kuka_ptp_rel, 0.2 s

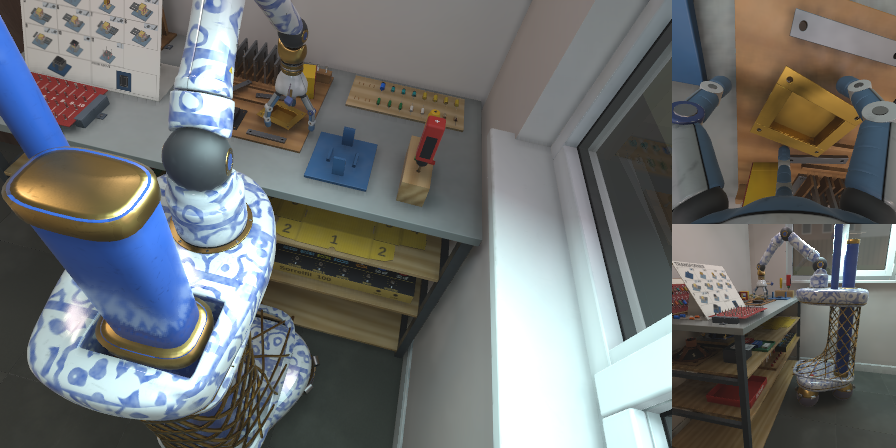R joints -9 43 -15 99 16 40 -86, 546 -17 890, 0 0 -100, 31 95 0, 125, tips 0 -71 147, 61 35 147, -61 35 147. Torso joints 585. Base. Camera -395 -291 1628, 62 6 -78, 22 -97 10

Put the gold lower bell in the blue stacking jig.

GRIP(112.1)
SET_index({index_x -10.7, index_y -5.5, index_z 1.2})
SET_middle({middle_x 9.8, middle_y -6.4, middle_z 1.2})
